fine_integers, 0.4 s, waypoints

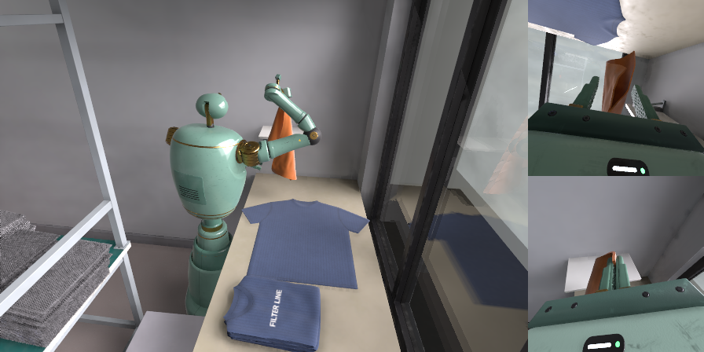R 404 -268 1456, 95 5 -31, 15 -93 32, 3. L 343 -137 1029, 33 -87 -38, 93 36 -1, 59. Base. Camera -1191 -948 1877, 79 40 -47, 46 -89 1
40426,-26828,145563,23622,4751,17372,273,34335,-13655,102908,11533,16873,-7828,5871,0,0,0

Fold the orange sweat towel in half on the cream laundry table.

40327,-26938,145515,23691,5264,17540,91,34317,-13738,102710,11693,16893,-7853,5923,-13,-7,0
